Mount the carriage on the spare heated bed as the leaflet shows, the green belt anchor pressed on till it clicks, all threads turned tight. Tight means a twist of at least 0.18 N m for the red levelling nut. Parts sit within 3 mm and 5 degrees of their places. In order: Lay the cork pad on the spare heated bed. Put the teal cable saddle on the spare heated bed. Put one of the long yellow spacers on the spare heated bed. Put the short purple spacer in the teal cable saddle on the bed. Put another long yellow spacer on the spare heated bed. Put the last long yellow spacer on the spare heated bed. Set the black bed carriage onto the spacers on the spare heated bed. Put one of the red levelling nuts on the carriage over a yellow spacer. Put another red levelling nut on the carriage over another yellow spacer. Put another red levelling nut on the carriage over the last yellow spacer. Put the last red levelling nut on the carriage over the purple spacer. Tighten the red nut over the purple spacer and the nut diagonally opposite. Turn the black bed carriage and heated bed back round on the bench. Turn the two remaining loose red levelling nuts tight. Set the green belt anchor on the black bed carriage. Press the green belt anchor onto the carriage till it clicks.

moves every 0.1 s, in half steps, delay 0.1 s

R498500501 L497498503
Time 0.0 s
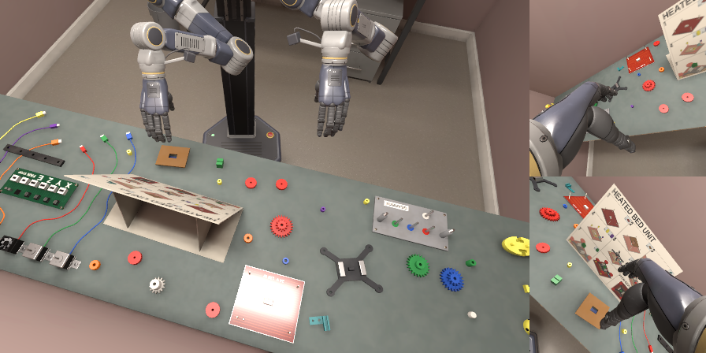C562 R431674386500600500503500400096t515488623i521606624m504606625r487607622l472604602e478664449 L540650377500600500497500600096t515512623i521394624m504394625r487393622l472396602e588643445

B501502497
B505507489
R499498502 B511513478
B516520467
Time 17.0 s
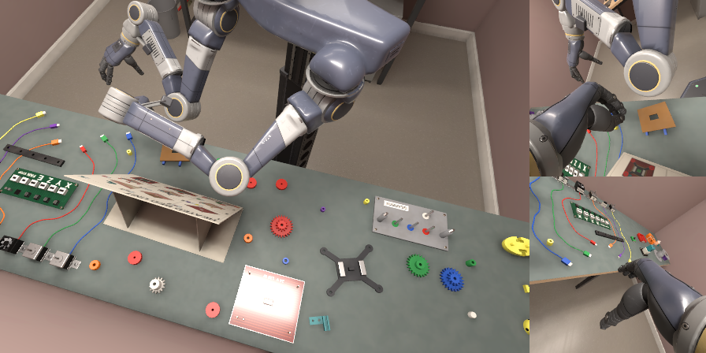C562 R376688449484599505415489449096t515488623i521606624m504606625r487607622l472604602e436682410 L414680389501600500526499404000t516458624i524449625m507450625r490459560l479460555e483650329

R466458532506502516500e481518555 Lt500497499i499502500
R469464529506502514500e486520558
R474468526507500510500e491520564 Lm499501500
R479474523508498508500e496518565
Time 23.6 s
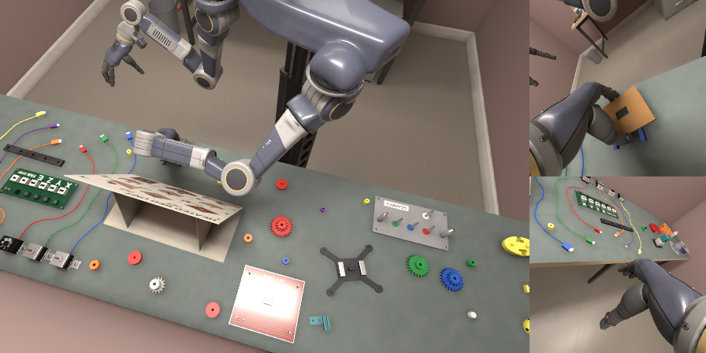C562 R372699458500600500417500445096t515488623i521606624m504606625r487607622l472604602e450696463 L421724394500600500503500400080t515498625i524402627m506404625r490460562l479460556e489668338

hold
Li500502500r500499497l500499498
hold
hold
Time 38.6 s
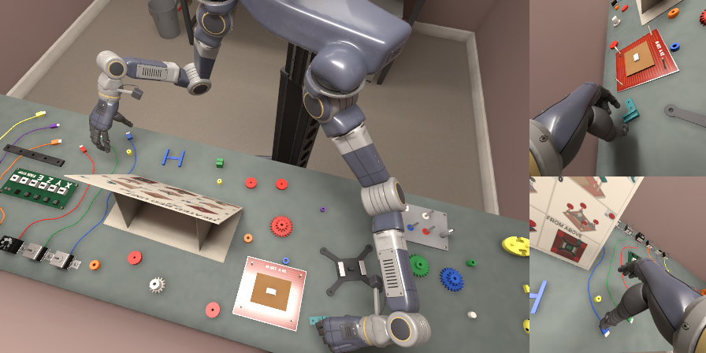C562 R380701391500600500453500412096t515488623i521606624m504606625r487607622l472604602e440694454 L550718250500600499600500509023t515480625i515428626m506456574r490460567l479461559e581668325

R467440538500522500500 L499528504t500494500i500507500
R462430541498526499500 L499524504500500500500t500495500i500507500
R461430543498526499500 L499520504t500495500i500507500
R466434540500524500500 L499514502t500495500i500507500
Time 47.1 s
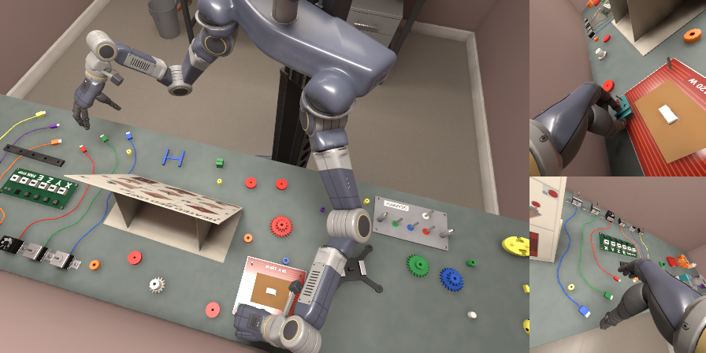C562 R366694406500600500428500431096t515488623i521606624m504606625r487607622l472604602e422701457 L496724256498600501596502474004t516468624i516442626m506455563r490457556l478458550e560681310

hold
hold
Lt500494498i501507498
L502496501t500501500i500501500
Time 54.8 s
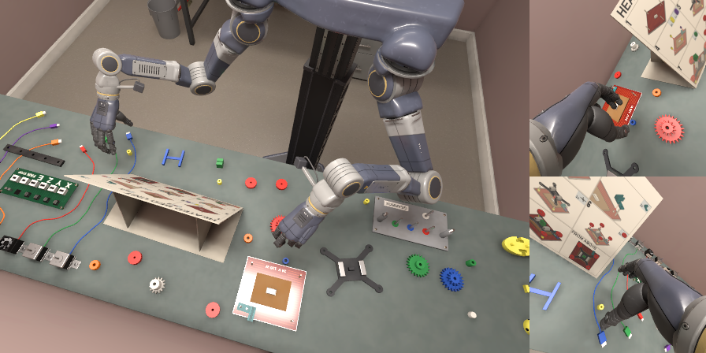C562 R384697388500600500473500404096t515488623i521606624m504606625r487607622l472604602e446685445 L519689309500600500577500564042t515482625i524425626m506425626r490460566l478461559e608673336

R486516515 L427520577500486500500t500498500m500503500r500500501e421510484
L429520576500486500500t500497499i500504499m500503499r499500500e414510489
L429520576499486502500t500501500i500499500m500499500r500500501e408508493
L429520576499486502500t500501500i500499500m501500500e405504499
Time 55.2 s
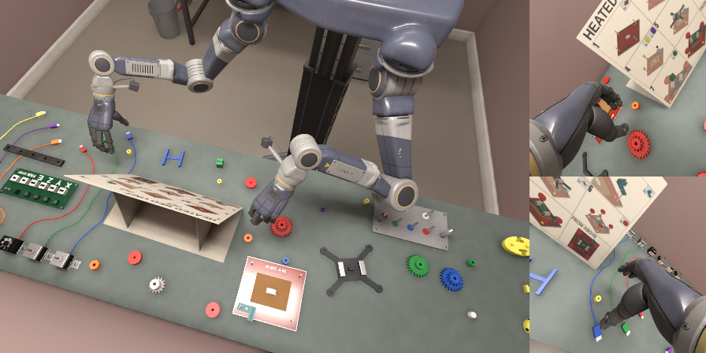C562 R379702392501600500477500403096t515488623i521606624m504606625r487607622l472604602e445683446 L502693325500600500569500572036t515479624i524428625m506427625r490460566l478461559e591676332

L429520576500486500500m500500501e401500506
L429518578502486501500m500501500e399496513
R501498502 L429518578501486502500e400494522
L429520576499486502500e402492531
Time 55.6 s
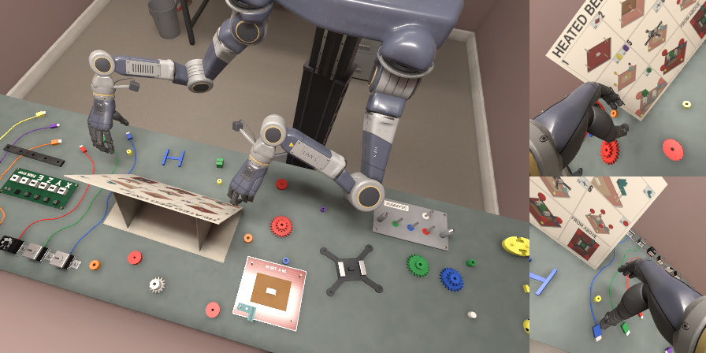C562 R379702392500600500477500403096t515488623i521606624m504606625r487607622l472604602e445683446 L486698342500600500561500579037t515479624i524427625m506427625r490460566l478461559e569676333

L431524576500486500500e406490538
L434532573500488500500e415492543
L449546556499488502500e443500542
L467558537499490502500e470508535
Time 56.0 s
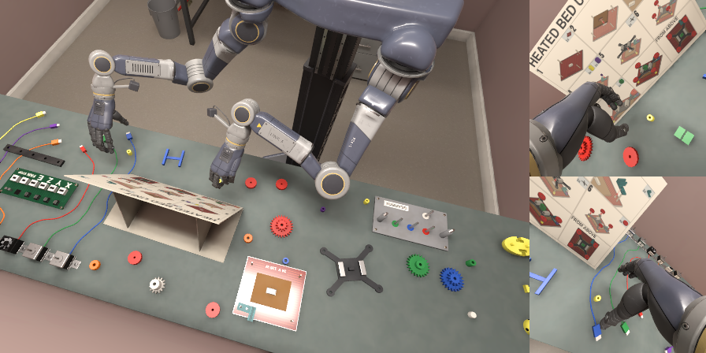C562 R379702392500600500477500403096t515488623i521606624m504606625r487607622l472604602e445683446 L470704358501600500552500585037t515479624i524427625m506427625r490460566l478461559e548674342

L486558519
L498548508502498501500
L502528501
hold
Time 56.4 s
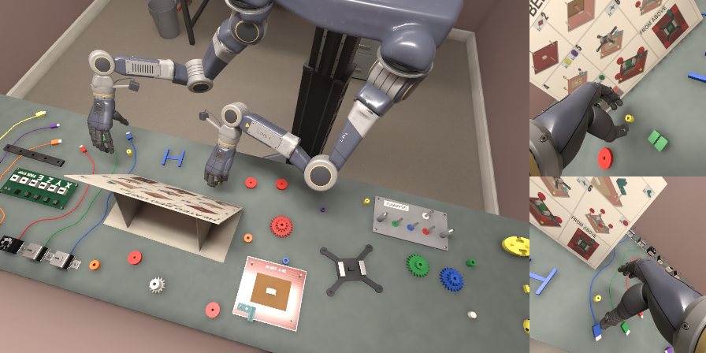C562 R379702392500600500477500403096t515488623i521606624m504606625r487607622l472604602e445683446 L465716364500600500547500588037t515479624i524427625m506427625r490460566l478461559e545676347

hold
L504498501
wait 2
R504496499 L504498499
R507496498
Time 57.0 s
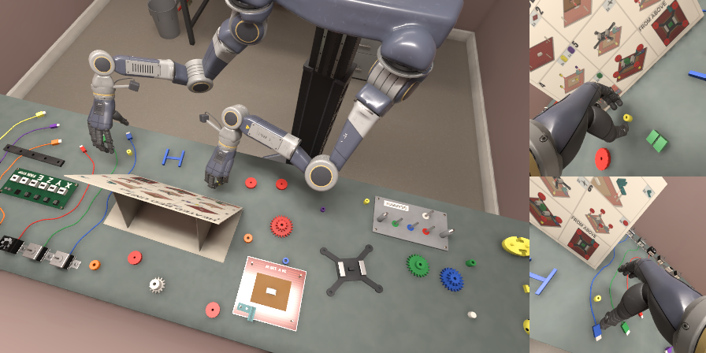C562 R379702392500600500477500403096t515488623i521606624m504606625r487607622l472604602e445683446 L465717363500600500547500588037t515479624i524427625m506427625r490460566l478461559e545677348

L504500499
hold
hold
L502498501
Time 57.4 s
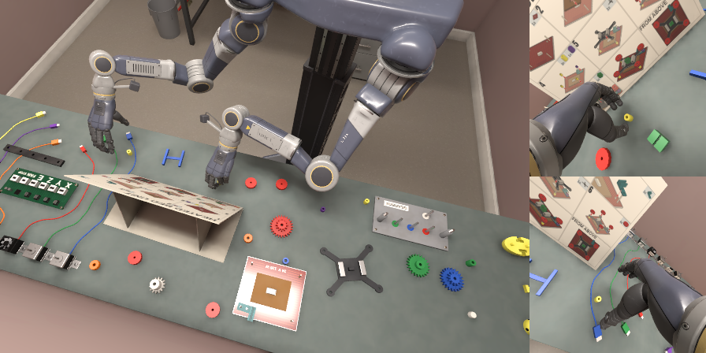C562 R380701391500600500477500403096t515488623i521606624m504606625r487607622l472604602e445684446 L465718363500600500547500588037t515479624i524427625m506427625r490460566l478461559e546677347

L502504501t500496500i500504500m500505500
L502518501
L501528502t500496500i500504500m500505500
L501526502t500496500i500504500m500505500
L502522501499500502500m500505500
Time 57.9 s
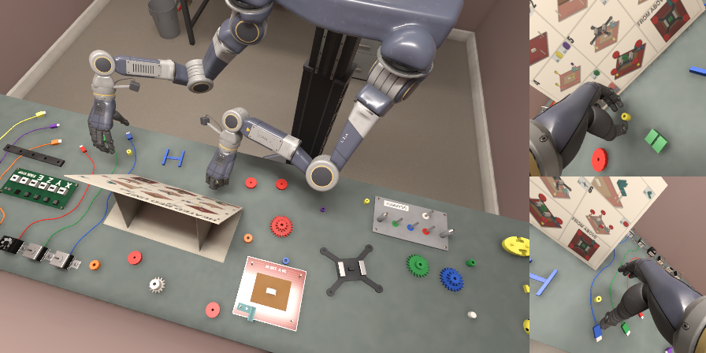C562 R380701391500600500477500403096t515488623i521606624m504606625r487607622l472604602e445684446 L465721363500600500547500588029t515476624i524431625m506432625r490460566l478461559e546678348

L502516501t500496500i500504500m500505500
L502510501t500496500i500504500m500505500
L502504501t500496500i500504500m500505500
Lt500496500i500504500m500505500
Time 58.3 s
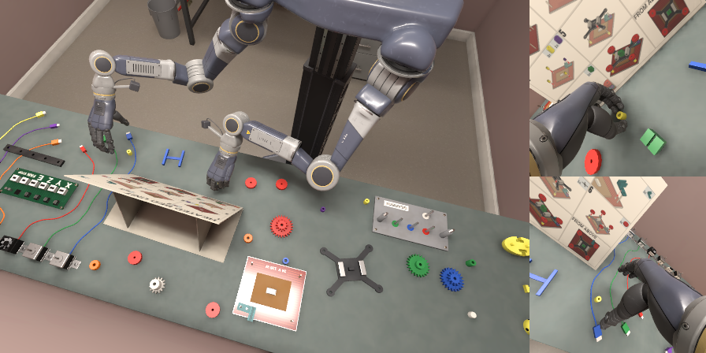C562 R380701391500600500477500403096t515488623i521606624m504606625r487607622l472604602e445684446 L465725363500600500547500588017t515470624i524436625m506440625r490460566l478461559e547679349

Lt500496500i500504500m500505500
Lt500498500i500504500m500503500
Lt500501500i500504501m500500499
L502490501i500504500m500499499
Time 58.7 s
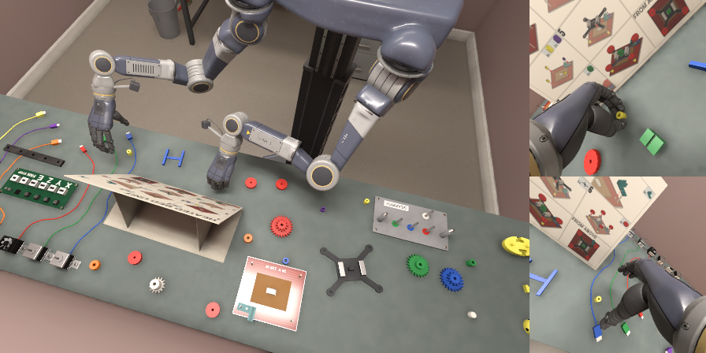C562 R380701391500600500477500403096t515488623i521606624m504606625r487607622l472604602e445684446 L465725363500600500547500588011t516468625i524441625m506443626r490460566l478461559e547679349

L502470501i500506500e490486491
L504444499500502500500i500506500e488480484
L507422496500506500500t500495499i499501499m500501500r500500499e491478479
L520414487500510500500t501490498i499502498m500503499r500500497l501500498e504480472
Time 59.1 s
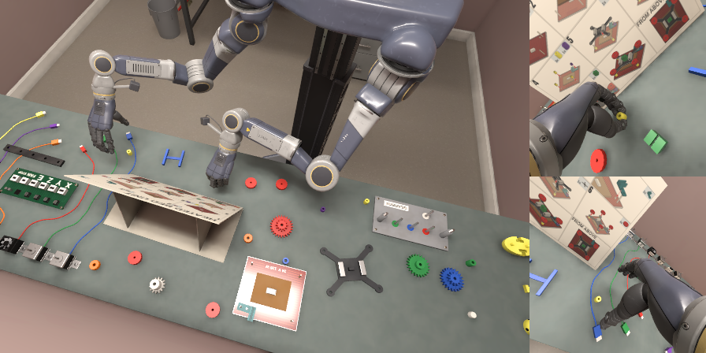C562 R380701391500600500477500403096t515488623i521606624m504606625r487607622l472604602e445683446 L465719363500600500548500588012t515470625i524445626m506442625r490460566l478461559e546677347

L542420470500514500500t501491498i499501498e527488462
L561434453500516500500i499503499r500500497l501500497e554496455
L575452440500516500500t501493498i499505499m499503499r500500497e578504457
L580468435500516500500t501492497i499506498m499504498r500500497l500500498e593508464
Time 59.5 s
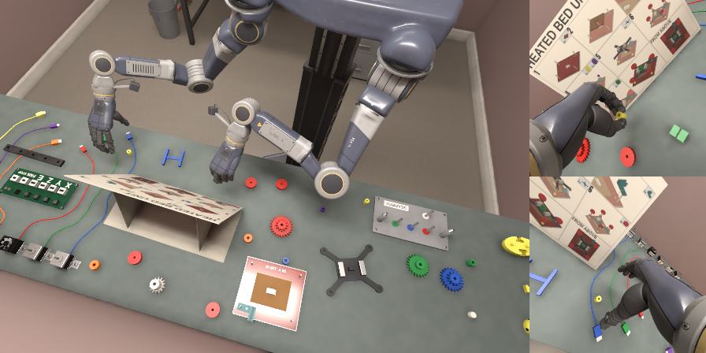C562 R380701391501600500477500403096t515488623i521606624m504606625r487607622l472604602e445683446 L475701355499600500558501582009t515467624i524444626m507443625r490460563l479460557e557675337

L582474436501516498500t501491497r500500497l500500498e599508471
L582472436501516498500t501489497m500505498r500500497l500499498e601504478
L583472434500516500500t501490498m500504499l500499498e604502485
L583472434500516500500t501492498m500503499r500499498l500499498e604500493
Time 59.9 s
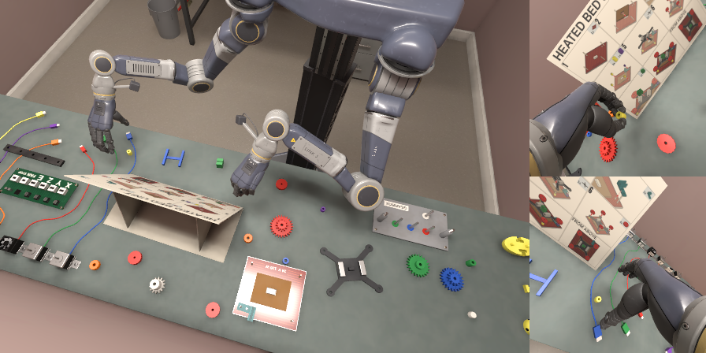C562 R380701391500600500477500403096t515488623i521606624m504606625r487607622l472604602e445683446 L490695342500600500566500575008t515467624i524445625m506443625r491460560l479460554e574676333

L583472432498516499500t501493498i499504498l500499498e601496503
L580474429498516499500t501492498r499499498e595492510
L573482423501516498500t502490497i498505498m500504498r499499499l500499499e587490514
L561492413501516498500t501492498e573486514
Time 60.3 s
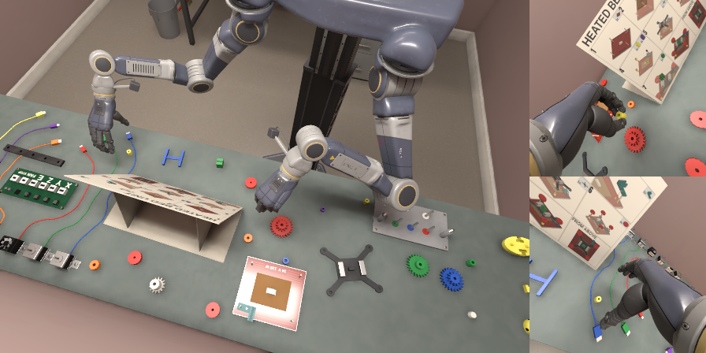C562 R380701391500600500477500403096t515488623i521606624m504606625r487607622l472604602e445683446 L508689327499600500575501566008t515467624i524445625m506443625r490459557l478459552e597676334

L545504405500516500500t501490497r500498499e556486509
L530516400500518500500t501489497i499506498
L520522398500518500500
L516524397498516499500
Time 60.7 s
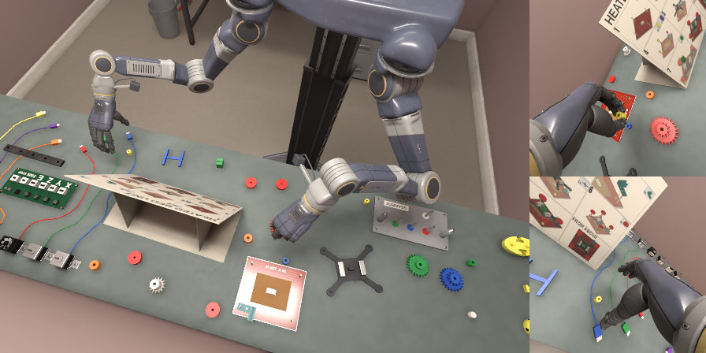C562 R380701391500600500477500403096t515488623i521606624m504606625r487607622l472604602e445684446 L518690307500600500583500556008t515467624i523444625m506443625r490457556l478458551e609673336

L514526396498516501500
L514526398499516502500
L514526398500516500500e481472470
L514526398498516499500e472468465
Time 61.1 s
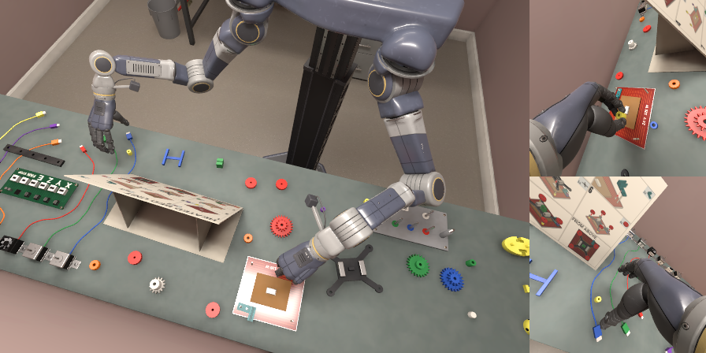C562 R380701391500600500477500403096t515488623i521606624m504606625r487607622l472604602e445683446 L521696283500600501589500545008t515467624i524444625m506443625r490457556l478458551e608668332

L514528398498516501500e462468465
L513534408498516501500
L511542422498514499500
L509548446498510499500
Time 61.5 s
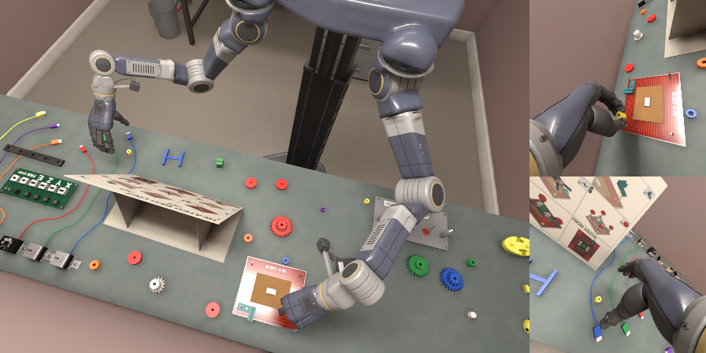C562 R380701391500600500477500403096t515488623i521606624m504606625r487607622l472604602e445683446 L524704259499600501595500532008t515467624i524444625m506443625r490457556l478458551e598660323

L505548474498506499500
L504538493
L504520501t501492497i499505498
Lt501494498m500503498
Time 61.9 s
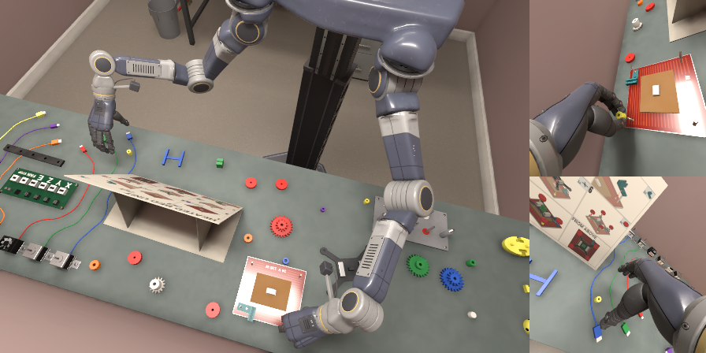C562 R380701391500600500477500403096t515488623i521606624m504606625r487607622l472604602e445683446 L524712253500600500596500528008t515467624i524444625m506443625r490457556l478458551e593661322

hold
Lt501493498i499504499m500503499
hold
hold
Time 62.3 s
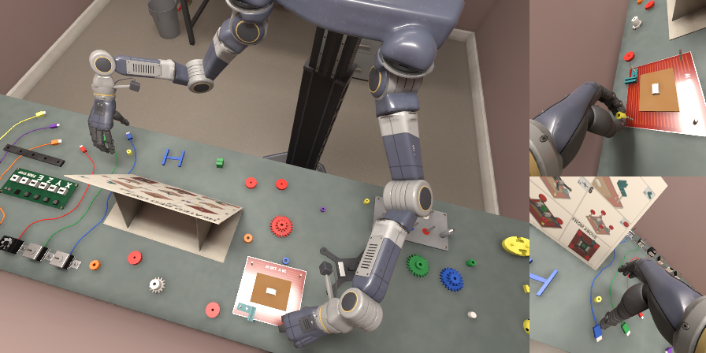C562 R380701391500600500477500403096t515488623i521606624m504606625r487607622l472604602e445683446 L525713253500600500596500528009t515468624i524445625m506443625r490457556l478458551e593661322

L499498502
hold
hold
L501498502
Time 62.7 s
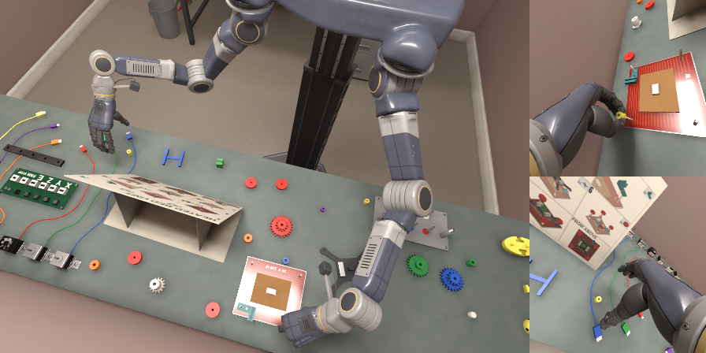C562 R380701391500600500477500403096t515488623i521606624m504606625r487607622l472604602e445683446 L524713253500600500596500528009t515468624i524445625m506443625r490457556l478458551e593661322

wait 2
L503502503497500503500
L501508502496500507500
L501512502
L501514502
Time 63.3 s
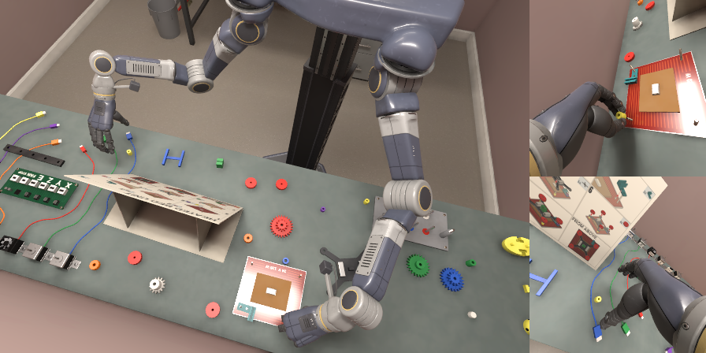C562 R380701391500600500477500403096t515488623i521606624m504606625r487607622l472604602e445683446 L524714253497600498596503528009t515468624i524445625m506443625r490457556l478458551e594663323

L501518502
L501522502
L501524502
L502524501
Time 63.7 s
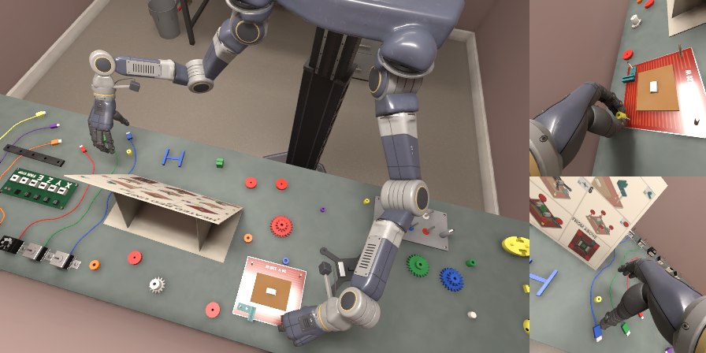C562 R380701391500600500477500403096t515488623i521606624m504606625r487607622l472604602e445683446 L524718254497600498596504528009t515468624i524445625m506443625r490457556l478458551e593664324

L502522501
L501520502
L501512502
hold
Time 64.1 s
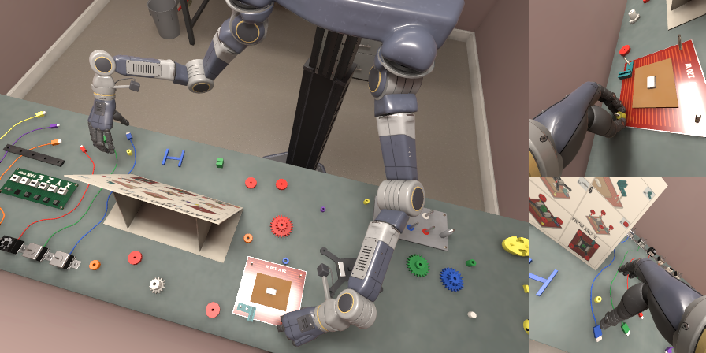C562 R380701391500600500477500403096t515488623i521606624m504606625r487607622l472604602e445683446 L524724253497600498596504528009t515468624i524445625m506443625r490457556l478458551e591666325

hold
Lt501494499i499503499
L501496502t501498500i500501500m500501500
Lt500501500i500499500m500499500
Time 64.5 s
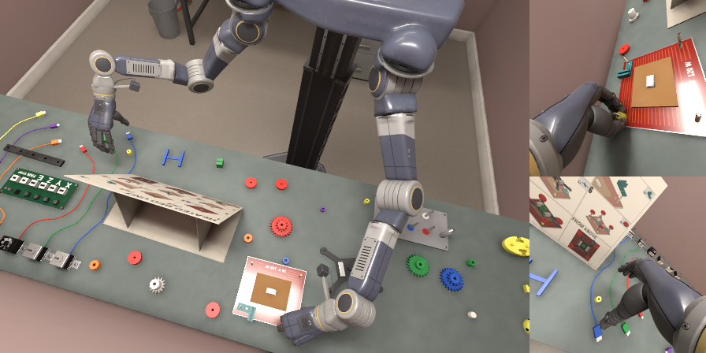C562 R380701391500600500477500403096t515488623i521606624m504606625r487607622l472604602e445683446 L524724253497600498596504528009t515468624i524445625m506443625r490457556l478458551e591666325

Lt500502500i500498500m500498500
Lt500503500i500497500m500497500
Lt500504500i500496500m500496500
Lt500510500i500486500m500488500r500502504l500500502
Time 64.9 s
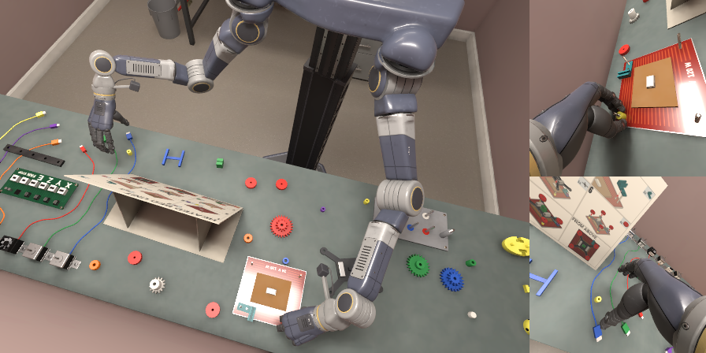C562 R380701391500600500477500403096t515488623i521606624m504606625r487607622l472604602e445683446 L524724254497600498596504528013t515470624i524442626m506441625r490457556l478458551e591666325

Lt500508500i500486500m500488500r500501504l501502505
Lr500503504l500501503
Lm500496500r500501505l500502504
Lr500501505l500501504
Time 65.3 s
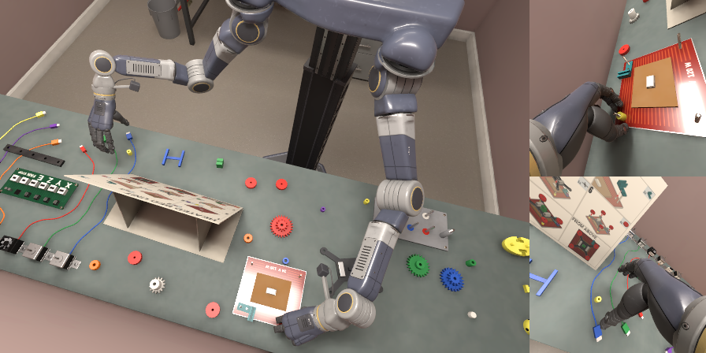C562 R380701391500600500477500403096t515488623i521606624m504606625r487607622l472604602e445683446 L524724254497600498596504528036t515479624i524428626m506429625r490459560l478459555e591666325

Lr500499503l501501503
Lr500500502
Ll501500501
L502494501l500500501
L502478501
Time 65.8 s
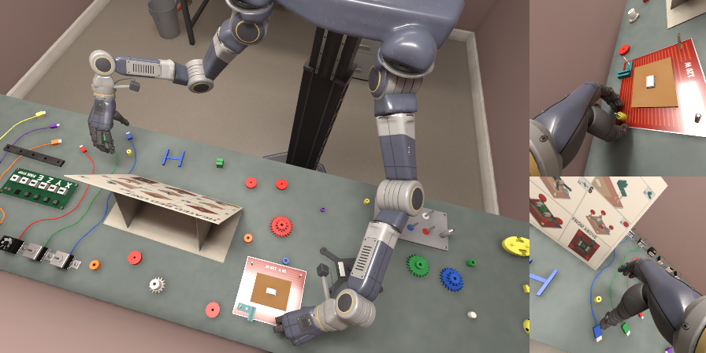C562 R380701391500600500477500403096t515488623i521606624m504606625r487607622l472604602e445683446 L524724254497600498596504528037t515480624i524427626m506427625r490460565l479461559e591666325

L501458502e515484492
L504436509500508500500
L507422519500516500500
L519428545500522500500
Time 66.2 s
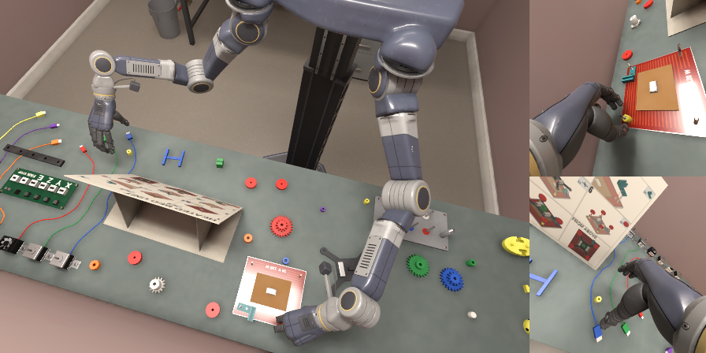C562 R380701391500600500477500403096t515488623i521606624m504606625r487607622l472604602e445684446 L524715254497600498596504526037t515480624i524427626m506427625r490460566l479461560e594663323

L531448575500528500500
L538474596502532499500e556520530
L540492604502534499500e552524537
L539500606502534499500e546530544
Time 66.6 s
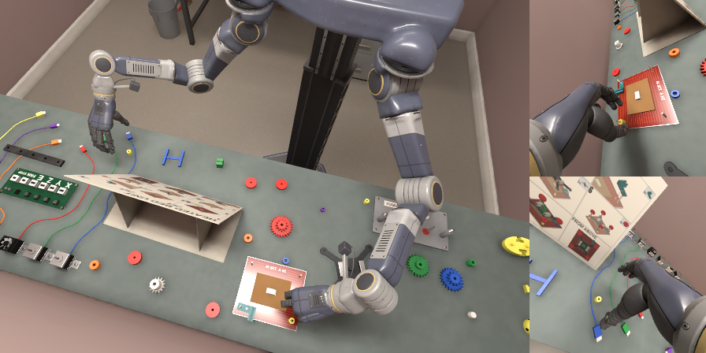C562 R380701391500600500477500403096t515488623i521606624m504606625r487607622l472604602e445684446 L530704268497600498600503506037t515480624i524427626m506427625r490460566l479461560e605665327

L537502606502532499500e542530545
L539502606502532499500e539528546
L539500606502534499500e536526549
L539500606502534499500e532524550
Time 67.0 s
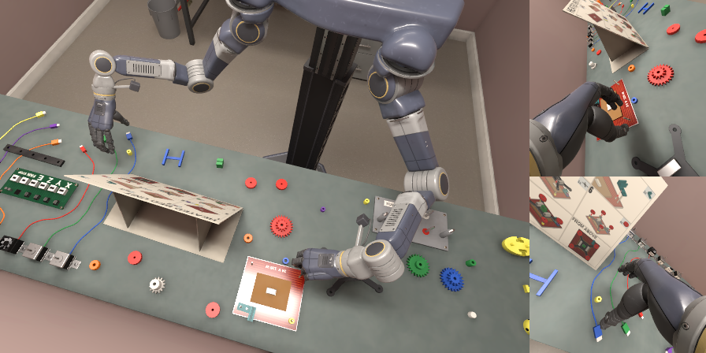C562 R380701391500600500477500403096t515488623i521606624m504606625r487607622l472604602e445684446 L538704291498600499598502482037t515480624i524427626m506427625r490460566l479461560e615671338

L540502604501532498500e529524552
L540502604501532498500e526522555
L539502606502534499500e524520556
L539504606502534499500e521520558
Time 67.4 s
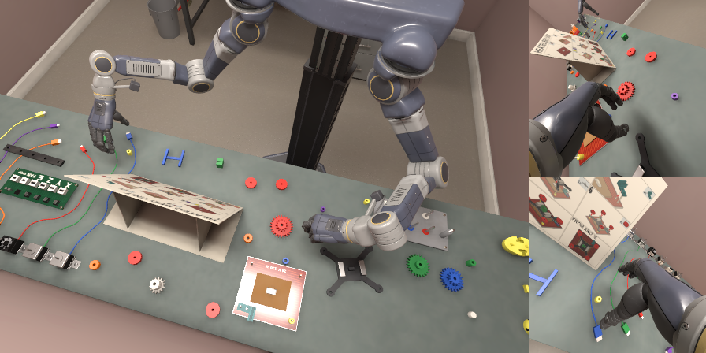C562 R380701391500600500477500403096t515488623i521606624m504606625r487607622l472604602e445683446 L547704314499600499591501458037t515480624i524427626m506427625r490460566l479461560e622677350

L538510602502532499500e521518560
L529530583502530499500e526502547
L521554560500526500500e526494534
L514560533500518500500
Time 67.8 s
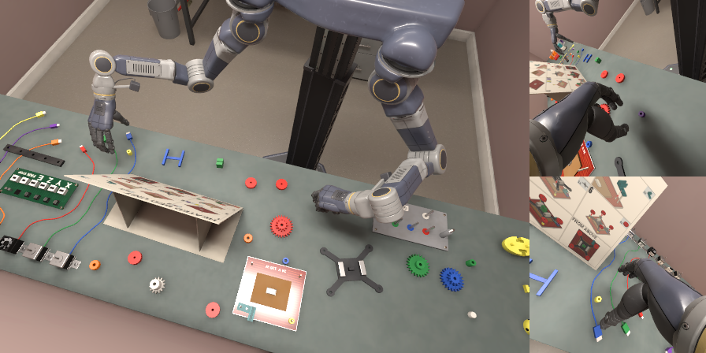C562 R380701392500600500477500403096t515488623i521606624m504606625r487607622l472604602e445683446 L554707335500600500578500438037t515480624i524427626m506427625r490460566l479461560e627680363

L505552512
L501532502
hold
R501498502
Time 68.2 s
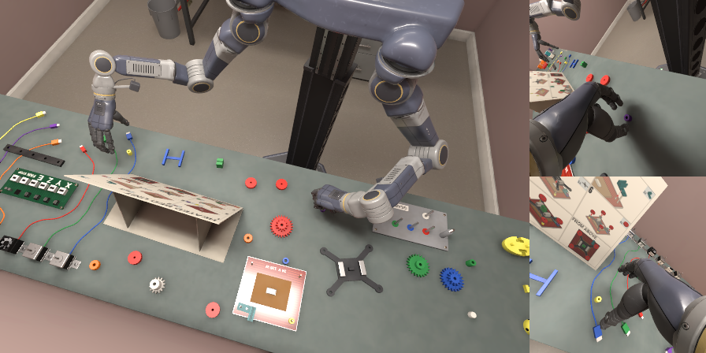C562 R380701391500600500477500403096t515488623i521606624m504606625r487607622l472604602e445684446 L556718339500600500573500432037t515480624i524427626m506427625r490460566l479461560e629681368

hold
L502500501t500497500i500504500m500503500
L500512500t500495500i500506500m500504500
L499526502t500495500i500506500m500504500
L499530502t500496500i500506500m500504500
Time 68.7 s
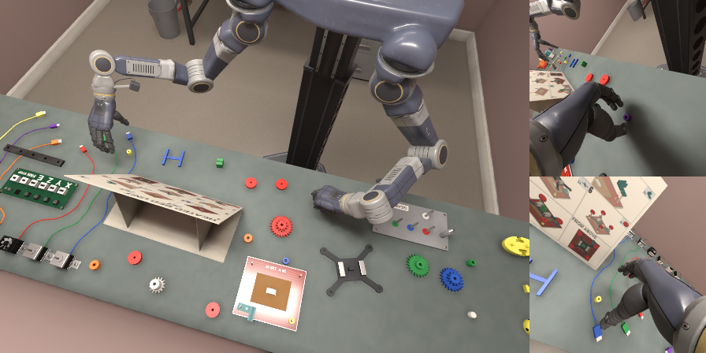C562 R380701391500600500477500403096t515488623i521606624m504606625r487607622l472604602e445683446 L556719339500600500573500432032t515477624i524431626m506429625r490460566l479461560e628681368

L500526500t500496500i500506500m500504500
L502520501t500496500i500506500m500504500
L501514502t500496500i500506500m500504500
L501508502t500496500i500506500m500504500
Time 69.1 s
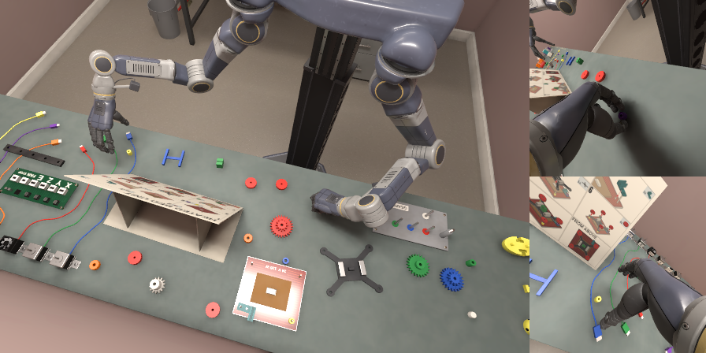C562 R380701391500600500477500403096t515488623i521606624m504606625r487607622l472604602e445683446 L555725339500600500573500432020t515472624i524438626m506435625r490460566l479461560e628682369

Lt500496500i500507499m500505500
Lt500495500i500507499m500505500
Lt499500500i499502500m500505500
Li499500500m500505500
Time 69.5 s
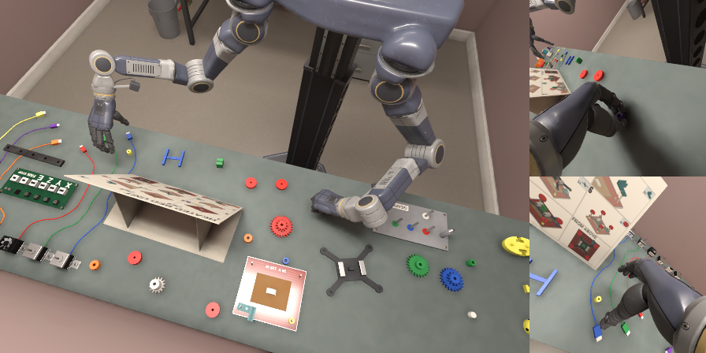C562 R380701392500600500477500403096t515488623i521606624m504606625r487607622l472604602e445683446 L555726339500600500573500432011t515468625i525445626m506440625r490460566l479461560e628682370

L502498501t500497499i499502499m499500500
L502482501t501491498i499504499m500500499l500500499
L500460500t501488497i499506498m500502498r500500497l500500497
L498436499500492500500m500504498l501500497
